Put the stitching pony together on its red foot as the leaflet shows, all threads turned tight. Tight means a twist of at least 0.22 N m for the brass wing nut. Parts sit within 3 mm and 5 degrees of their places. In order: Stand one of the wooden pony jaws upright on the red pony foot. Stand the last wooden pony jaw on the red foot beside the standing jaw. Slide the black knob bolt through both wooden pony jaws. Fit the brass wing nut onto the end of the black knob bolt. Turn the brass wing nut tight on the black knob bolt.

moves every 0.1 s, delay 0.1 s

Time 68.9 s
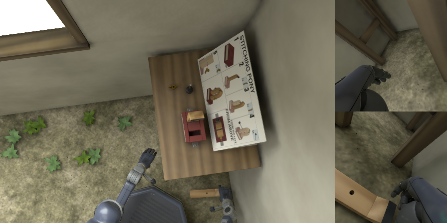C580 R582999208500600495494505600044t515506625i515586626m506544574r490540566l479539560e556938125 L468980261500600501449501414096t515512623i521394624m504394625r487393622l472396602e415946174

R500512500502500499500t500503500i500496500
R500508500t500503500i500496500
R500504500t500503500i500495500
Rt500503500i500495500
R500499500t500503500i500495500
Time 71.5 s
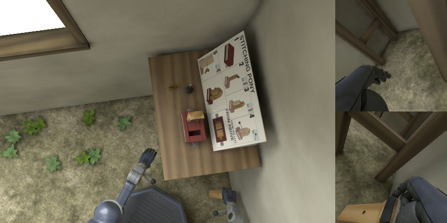C580 R583990208501600498494502600030t515514624i515574625m506545563r490542556l478541551e562928111 L468980261500600501449501414096t515512623i521394624m504394625r487393622l472396602e415946174

R499484500
R500492500
hold
hold
R499499500
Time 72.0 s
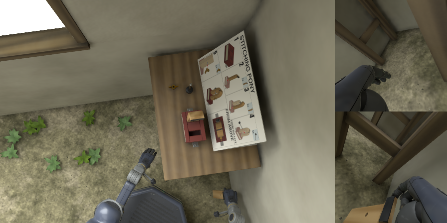C580 R583984208501600498495502600030t515514624i515574625m506545563r490542556l478541551e564926110 L468980261500600501449501414096t515512623i521394624m504394625r487393622l472396602e415946174

hold
R499498500 L499499500
R500495500e501495500 L499496500e500497500
R500491500e501491500 L500492499e500492500
R500487500e500487500 L500488499e500488500
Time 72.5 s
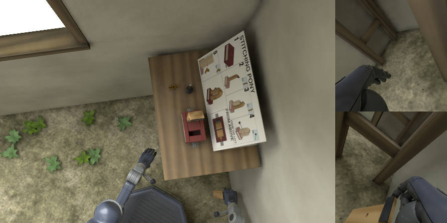C580 R583983208500600498495502600030t515514624i515574625m506545563r490542556l478541551e564925110 L468980261500600501449501414096t515512623i521394624m504394625r487393622l472396602e415945174

R500483500e500484500 L499484500e500484500
R500479500e500481500 L499480500e500481500
R499476500e501479500 L500477500e500480501
R499473500e502478499 L500474500e501481502
R500476500e501479500 L500477500e501481501
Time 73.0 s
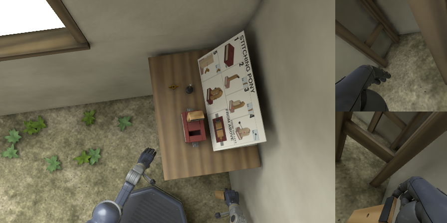C580 R583973208501600498494502600030t515514624i515574625m506545563r490542556l478541551e564916110 L468970261500600501449501414096t515512623i521394624m504394625r487393622l472396602e415936174

R500480500e500480500 L500480500e500480500
R500479500e500480500 L499480500e500480500
R499479499e500480500 L499480500e500480500
R499479499e500480500 L500480500e500480500
R500479500e500480500 L500480500e500480500
